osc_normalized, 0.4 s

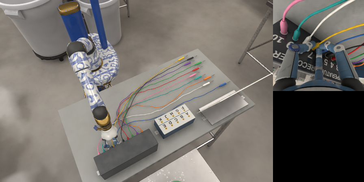R 691 -103 936, 40 1 -92, -11 99 -4, 5, tips 0 -17 145, 7 5 142, -3 4 143. Base. Camera 1084 -131 2007, -51 24 -83, 47 88 -4

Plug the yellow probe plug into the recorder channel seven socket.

[-0.042, -0.006, 0.001, -0.008, -0.015, -0.012, 0.86, 0.000, -0.110, 0.056, 0.096, 0.066, 0.063, -0.088, 0.077, 0.073, 0.002, 0.001, 0.001]
